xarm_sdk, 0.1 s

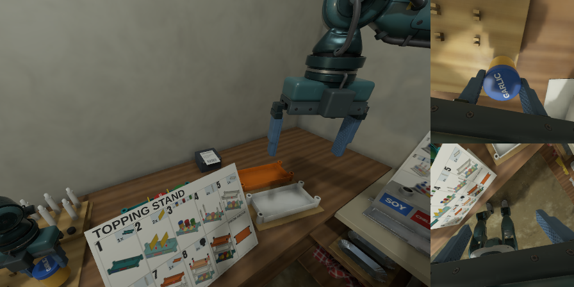R 382 -163 1264, 0 0 -100, 0 -100 0, 110. L 334 442 924, 0 0 -100, 34 -94 0, 56. Base. Camera 118 1 1431, 86 1 -51, 1 -100 0
right.set_servo_cartesian([382.1, -162.5, 1264.3, -180.0, 0.0, 0.0])
right.set_gripper_position(850)
left.set_servo_cartesian([334.1, 442.1, 923.8, -179.8, 0.1, 20.1])
left.set_gripper_position(430)
base.move(0.0, 0.0, 0.0)

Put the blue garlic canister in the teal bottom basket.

right.set_servo_cartesian([382.8, -162.6, 1264.0, -180.0, 0.0, 0.0])
left.set_servo_cartesian([376.0, 409.6, 937.1, -179.7, 0.2, 20.2])
left.set_gripper_position(356)
base.move(0.0, 0.1, 0.0)
